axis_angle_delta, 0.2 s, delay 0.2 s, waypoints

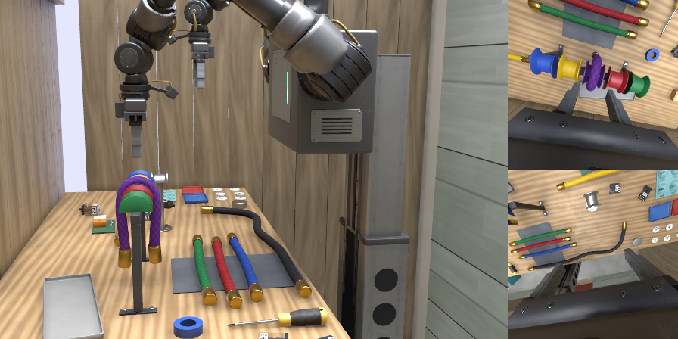R 307 -386 1264, 0 0 -100, 0 -100 0, 110. L 481 50 1124, 0 0 -100, -2 100 0, 48. Base. Camera 419 1369 1317, -16 -97 -18, -99 16 1

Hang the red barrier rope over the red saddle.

right position: 0.0 0.0 -0.1
left position: -4.1 -0.4 0.0; rotation: 0.00 0.00 1.00 12.7
base: 0.0 0.0 0.0
